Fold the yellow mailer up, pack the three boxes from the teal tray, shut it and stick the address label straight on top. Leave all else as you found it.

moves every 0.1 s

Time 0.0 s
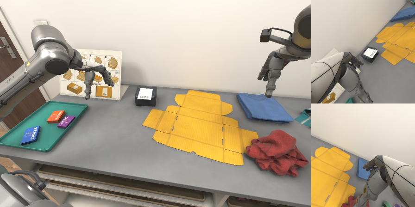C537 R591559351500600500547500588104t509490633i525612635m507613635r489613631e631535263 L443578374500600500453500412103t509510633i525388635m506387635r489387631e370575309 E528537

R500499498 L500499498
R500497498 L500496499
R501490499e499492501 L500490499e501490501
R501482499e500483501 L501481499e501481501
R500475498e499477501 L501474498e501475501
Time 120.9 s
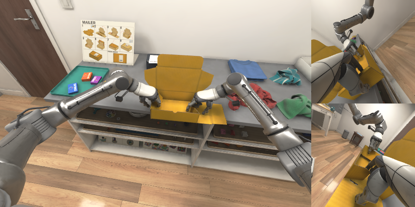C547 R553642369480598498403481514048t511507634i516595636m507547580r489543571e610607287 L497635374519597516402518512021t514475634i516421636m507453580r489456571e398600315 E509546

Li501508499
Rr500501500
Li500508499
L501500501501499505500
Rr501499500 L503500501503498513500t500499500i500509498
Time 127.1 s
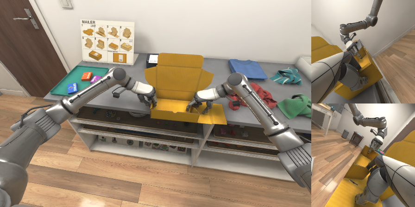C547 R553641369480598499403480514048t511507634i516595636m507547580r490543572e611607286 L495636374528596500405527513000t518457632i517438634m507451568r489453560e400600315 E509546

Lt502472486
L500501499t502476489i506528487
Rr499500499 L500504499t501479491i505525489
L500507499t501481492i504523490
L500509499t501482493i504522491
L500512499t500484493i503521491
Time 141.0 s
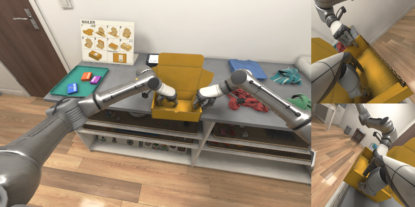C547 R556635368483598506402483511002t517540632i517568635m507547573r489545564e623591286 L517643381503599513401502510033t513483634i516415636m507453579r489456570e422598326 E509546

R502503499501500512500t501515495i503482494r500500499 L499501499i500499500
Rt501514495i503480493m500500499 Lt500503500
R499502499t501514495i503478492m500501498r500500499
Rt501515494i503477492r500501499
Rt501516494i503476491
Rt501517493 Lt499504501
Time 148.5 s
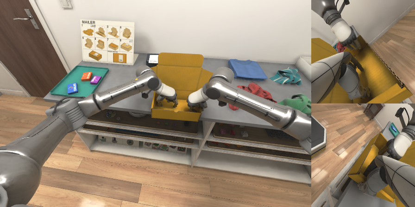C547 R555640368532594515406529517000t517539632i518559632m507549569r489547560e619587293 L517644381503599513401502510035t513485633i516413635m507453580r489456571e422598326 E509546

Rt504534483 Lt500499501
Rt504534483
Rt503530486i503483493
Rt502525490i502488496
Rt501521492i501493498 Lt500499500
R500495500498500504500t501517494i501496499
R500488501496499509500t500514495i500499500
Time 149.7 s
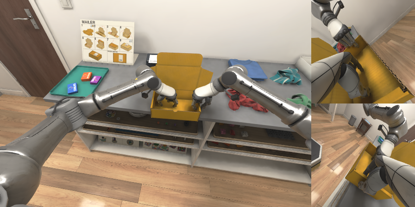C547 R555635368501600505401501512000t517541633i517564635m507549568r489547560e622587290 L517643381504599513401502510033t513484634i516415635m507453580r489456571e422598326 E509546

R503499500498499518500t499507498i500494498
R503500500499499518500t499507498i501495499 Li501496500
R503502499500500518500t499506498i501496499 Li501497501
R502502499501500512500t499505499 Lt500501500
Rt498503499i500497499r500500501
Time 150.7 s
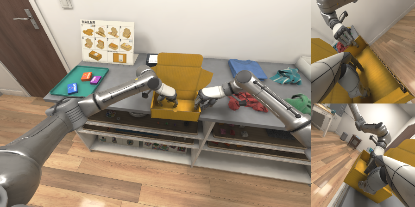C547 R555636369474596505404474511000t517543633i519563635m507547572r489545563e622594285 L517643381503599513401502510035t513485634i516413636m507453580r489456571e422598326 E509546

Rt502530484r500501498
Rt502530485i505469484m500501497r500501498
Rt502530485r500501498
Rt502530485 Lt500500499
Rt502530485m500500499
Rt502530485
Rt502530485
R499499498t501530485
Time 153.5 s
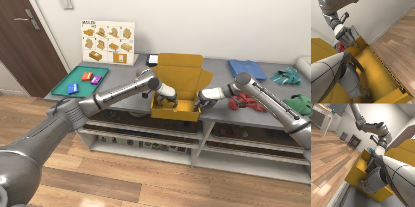C547 R556637369474596506404473511000t518545632i517564635m507549567r489547560e622596285 L517644382504599513401502510035t513485634i517413636m507453580r489456571e423598327 E509546

R497499503t503528486 L499499507500499496500
R493499513t503528486 L495500517500500497500
R489500522500501500500t503528486i506468483 L491500525500502499500
R487500526500502500500t503528486 L489500528
R488500526500502499500t503528486 L489500529500502499500t500499501
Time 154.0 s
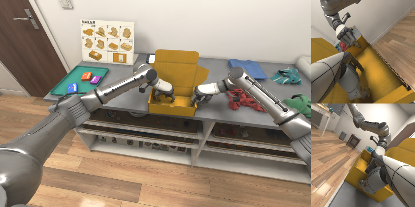C547 R552637377474596504404474513000t518545632i517563635m507548568r489547560e616594291 L514643392506599513401505511035t513485633i517414636m507453580r489456571e425595328 E509546

R488500526500502499500t503528486 L489500529t500499501
R490500522t503529486 L491503525t500499501
R494501512501501500500t503529486 L495510513501501500500
Rt503529486i506468484 L498515503
Rt503529485 L499515500
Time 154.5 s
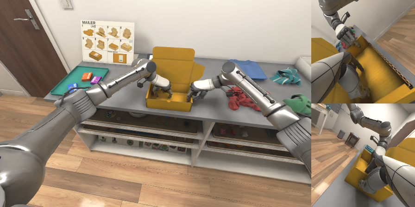C547 R549637386475597505404474514000t518544632i517563635m507548568r489547560e608593299 L512644401506599514401504513035t513484633i517414636m507453580r489456571e431592332 E509546

R499501501t503529485
Rt503529485
Rt504529485 L498514500
R499500500t502518492i503480491
R499499499t500503499i500496499
R499498499t500499500i500501500 Li499500499
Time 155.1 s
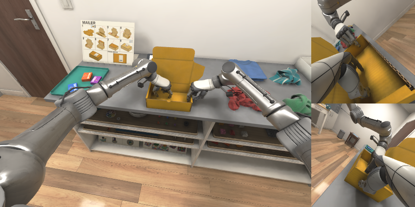C547 R549637386475597505404474514000t518544632i517564635m507548568r489547560e608593299 L512644401504599514401503512034t513484633i517414636m507453580r489456571e431591332 E509546

hold
Rt500500499i500501500
hold
Rt500498500i500503500
Rt499497500i500504500 Li501500501
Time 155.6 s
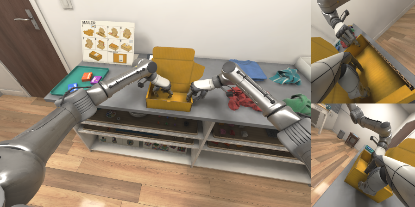C547 R549637385474597505405474514001t517540632i517567635m507548568r489547560e609593299 L512644401504599514401502512034t513484633i516414635m507453580r489456571e431591332 E509546

R500493501i500503500
R500476501t499492501i500504500m500500502r500498504
R502464502500502501500i499503500m500498508r500497507 Lt500499502
R508467504500504502500t498491501i499505500m500498508r500497507e511485500
R515477506501506503500i499502500m500499508r500499506
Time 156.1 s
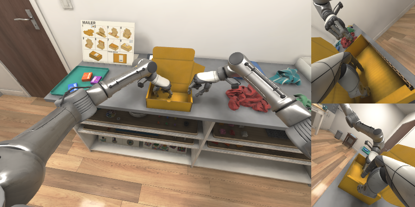C547 R552623386473596507406472518013t515530634i517574635m507546575r489543567e612588299 L512643401504599514401503512033t513483634i517414636m507453580r489456571e431591332 E509546

R522485509501507505500t499493501i500505500m500501505r500500504 Lt500500501
R525490509501509506500t500497501i500502500m500500502
R526491510501510506500t499495500i500505500m500500502
R526492509501510506500t500498500i500502500r500500501
R525492509502509506500t499495500i499505500 Lt500501500
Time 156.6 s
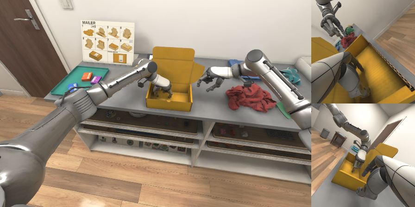C547 R564618391465593514413462532023t514524634i517579635m507547580r489544571e618587294 L512643401504599514401502512034t513484634i517414636m507453580r489456571e431591332 E509546

R525492509502509506500t500498500i500501500
R525492510502510506500t499495500i500504500
R524493511502510506500t500498500i500502500
R521494513502509507500t499495500i500505500
R517498516504508509500t500498500i500502500
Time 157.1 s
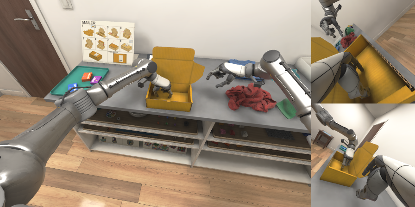C547 R577613397457587524425451544031t513519634i516584635m507547580r489544571e622588290 L512644401504599514401502512034t513484634i517414636m507453580r489456571e431591332 E509546

R510502521506507511500t499495500i500504500 Li499499500
R504506525508506513500t500498500i500502500 Li499499499
R498508528509505514500t499495500i500505500
R495509524508504512500
R495505514i500502500
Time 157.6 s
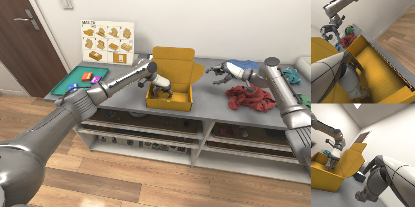C547 R577616409442571539442430542039t512513634i516590635m507547580r489544571e612594296 L512644401504599514401502512035t513484633i516413635m507453580r489456571e431591332 E509546

hold
hold
R499501500500501500500
hold
hold
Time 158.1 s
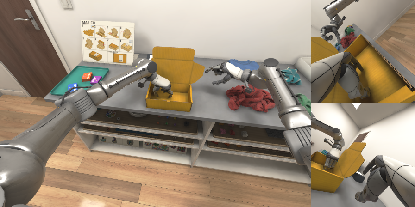C547 R577616410442571540443430542039t512512634i516590635m507547580r489544571e611594296 L512644401504599514401502512035t513484633i516413635m507453580r489456571e431591332 E509546

R484503503502500502500t500499500i500501500e494503502
R472506504503501503500 Lt500500501
R475506492501502502500
R488502478499504500500
R493501470499506498500 Li501501501
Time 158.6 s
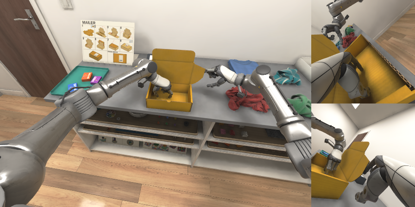C547 R569617405443570544446428544041t512512634i516590635m507547580r489544571e613601290 L512644401504599514401502512034t513484633i516413635m507453580r489456571e431591332 E509546

R489501470498507497500
R482500473498508497500e527502470
R475499478497509497500
R470498486497509497500i501501500
R466497492497508497500e498505498
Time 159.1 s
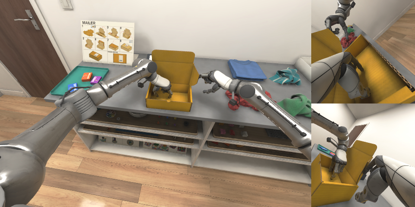C547 R559617394455575548449434556040t512512634i515589635m507547580r489544571e626601276 L512644401504599514401502512035t513484634i516413636m507453580r489456571e431591332 E509546

R464496499498508497500 Lt500499501
R466497504498508497500i502503500
R478498505499506498500 Li499500499
R493500504500502499500
R513502502501497501500i500503500
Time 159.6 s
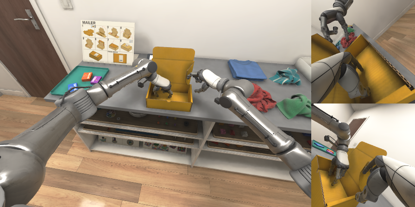C547 R549616394461577550452437561041t512511634i517590635m507547580r489544571e617611277 L512644401504599515401502512034t513483634i516414635m507453580r489456571e431591332 E509546

R528504502502492502500i500503500e534461500
R538503504503491502500e532459501 Li501500501
R539501508502491501500e515475505
R528498503500490498500i499500500e506486506
R514495492498489492500i499498500e508484504
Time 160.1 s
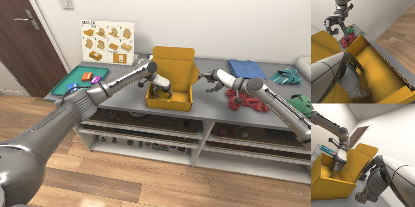C547 R564617395453575546445434551042t512511634i517593635m507547580r489544571e627598277 L512644401504599514401502512034t513484634i516413636m507453580r489456571e431591332 E509546

R507494483496490487500e513477501
R503494479495491486500
R502495478495492485500
R501495478495492485500 Lt500500501
R501497483495494488500
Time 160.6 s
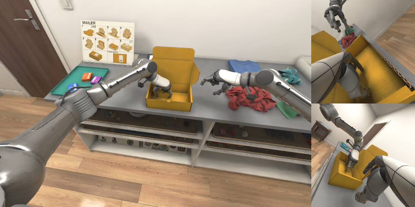C547 R567614383468589533422456544041t512511634i516591635m507547580r489544571e635586276 L512644401504599515401502512034t513484634i517413636m507453580r489456571e431591332 E509546

R500499492497497494500
hold
R499500501
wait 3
R499501502
R499502502
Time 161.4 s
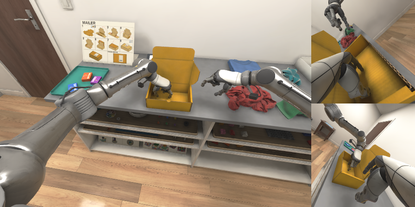C547 R567614382470590531420459544041t512511634i516591635m507547580r489544571e636583277 L512644401504599515401502512034t513484634i517413636m507453580r489456571e431591332 E509546

hold
Lt500501501
Lt500501500
L498512500
L497496499
R499500501 L497476497
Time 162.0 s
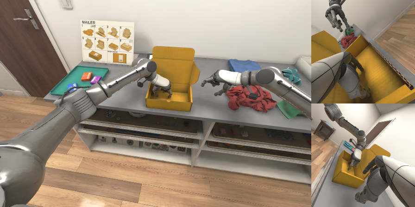C547 R567615381470590531420459544041t512511634i516591635m507547580r489544571e635583275 L511642400505599513401503512035t513485634i517413636m507453580r489456571e430591331 E509546

L498457496
L497448494500500498500
L491453496499499497500
R496499499500499499500t500498500i500499500 L484462500499497495500
R480501503500495494500 L472475506498494492500e476494496
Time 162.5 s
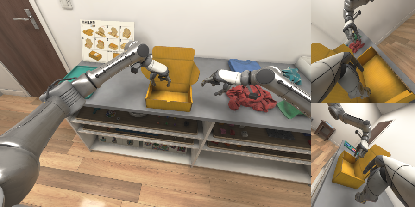C547 R566614381471591530419460543042t512511634i516590635m507547580r489544571e635583275 L507620399511599513401509510035t513485634i517413636m507453580r489456571e422584332 E509546

R460501505499491489500t500504500i501493500m500500499r500500499 L461485509497492489500
R448501506499489486500t500498500i500499500m499500500r501500500 L452491511497491487500
R445501506499489485500t500501500i500499500r500500501 L450493511497490486500
R447501505499489485500t500501500r500500501 L450494511497490486500
R449502505499489486500t500502500i500499500e462486540 L451494511497490486500t500501500i500499499
